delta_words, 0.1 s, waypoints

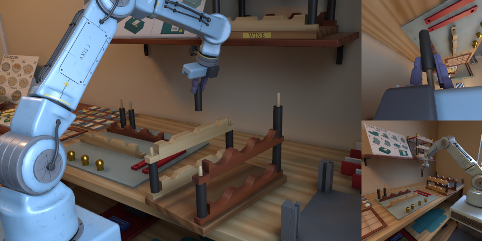R 49 247 1113, -24 93 29, -78 -1 -62, 22. Camera 492, -2 30 95, 100 6 0

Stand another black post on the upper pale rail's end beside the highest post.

R right 72 up 1 near 55 tipaway 0 close 22
